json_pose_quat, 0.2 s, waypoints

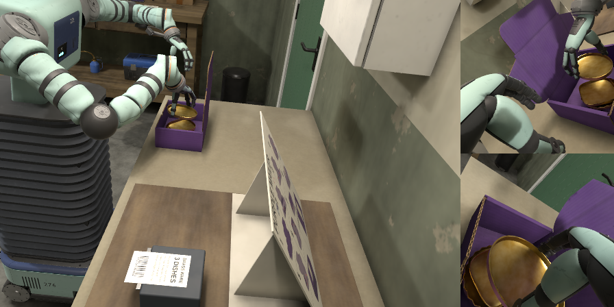R 478 3 95, 0 2 -100, 53 85 2, 78, tips 12 -10 103, 17 82 106, 3 79 106. L 438 194 175, 5 -29 -96, -83 52 -20, 56, tips 13 -5 105, 17 -73 106, 3 -73 105. Base. Camera 632 -1162 657, 2 85 -53, 99 4 10
{"right": {"position": [0.478, 0.003, 0.095], "rotation": [0.001, -0.277, -0.961, -0.009], "gripper": 0.078, "thumb": [0.012, -0.010, 0.103], "index": [0.017, 0.082, 0.106], "middle": [0.003, 0.079, 0.106]}, "left": {"position": [0.438, 0.194, 0.175], "rotation": [0.046, 0.470, -0.870, 0.140], "gripper": 0.056, "thumb": [0.013, -0.005, 0.105], "index": [0.017, -0.073, 0.106], "middle": [0.003, -0.073, 0.105]}, "base": [0.000, 0.000, 0.000]}

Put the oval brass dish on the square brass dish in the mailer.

{"right": {"position": [0.485, 0.002, 0.044], "rotation": [-0.002, -0.274, -0.962, -0.011], "gripper": 0.063, "thumb": [0.012, 0.005, 0.106], "index": [0.018, 0.074, 0.108], "middle": [0.004, 0.074, 0.105]}, "left": {"position": [0.437, 0.195, 0.176], "rotation": [0.046, 0.470, -0.871, 0.140], "middle": [0.003, -0.074, 0.106]}}
